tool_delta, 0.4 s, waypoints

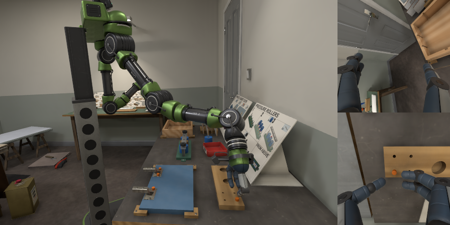R 209 390 548, -1 100 0, 3 0 100, 30, tips 0 -24 130, 12 23 131, -12 23 130. L -59 198 1573, 76 51 40, -31 83 -47, 126, tips 0 75 145, 12 -74 147, -12 -74 147. Base. Camera 443, -1 20 98, 100 5 0

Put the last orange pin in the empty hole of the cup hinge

R499499531500499501491t500506499i500495500m500495500 L500500500 B500500500
